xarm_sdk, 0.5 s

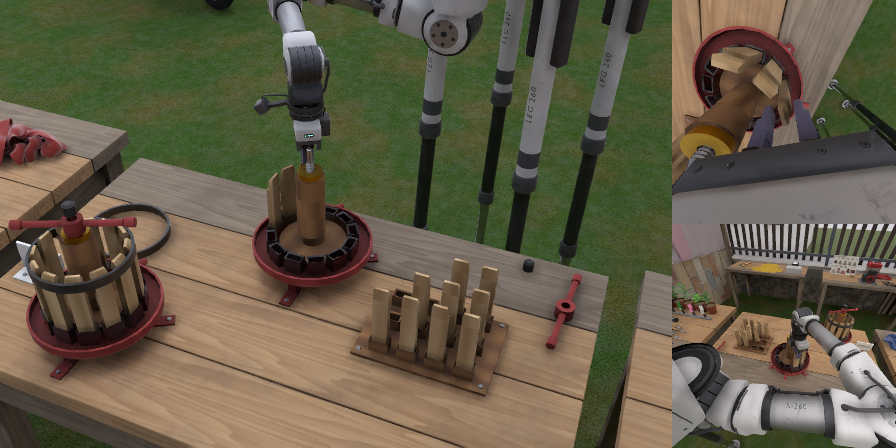R 623 2 189, 0 -1 -100, -51 -86 1, 28. Base. Camera 1329 1016 1016, -48 -62 -62, -79 61 -1
arm.set_servo_cartesian([622.6, 2.2, 189.4, 179.7, -0.2, -30.8])
arm.set_gripper_position(215)
base.move(0.0, 0.0, 0.0)

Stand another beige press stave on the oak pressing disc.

arm.set_servo_cartesian([611.2, 12.3, 218.5, 179.7, -0.2, -31.3])
base.move(0.1, 0.1, 0.0)
